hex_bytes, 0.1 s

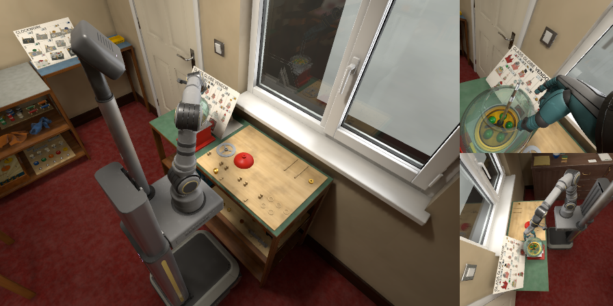R -157 780 1118, -26 95 18, 45 -5 89, 44, tips 13 2 105, 15 78 106, 4 41 83. Base. Camera 1920, 0 74 68, 100 0 0

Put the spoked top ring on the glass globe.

80080080080080080000080080D8068138028037FF82D7FE800800800
